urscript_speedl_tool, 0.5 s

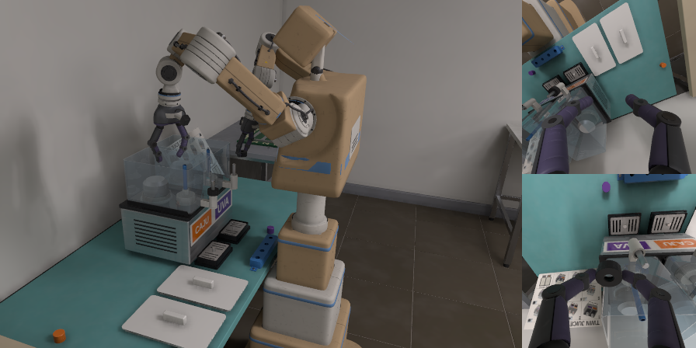R -58 532 1568, -23 97 11, -42 0 -91, 34, tips 0 -26 146, 0 25 146. L -246 394 1120, -7 100 6, -70 0 -71, 48, tips 0 33 146, 0 -32 146. Base. Camera 868, 1 37 93, 100 -3 0

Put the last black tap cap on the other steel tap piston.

speedl(in_tool([0.000, 0.121, 0.000, -0.06, 0.01, -0.16]), a=5) # right
rq_move(216) # right
set_thumb([0.000, 0.000, 0.000]) # right
set_index([0.000, 0.000, 0.000]) # right
speedl(in_tool([0.001, 0.002, 0.000, 0.00, 0.00, 0.00]), a=5) # left
rq_move(156) # left
set_thumb([0.000, 0.000, 0.000]) # left
set_index([0.000, 0.000, 0.000]) # left
set_base([0.000, 0.000, 0.000])
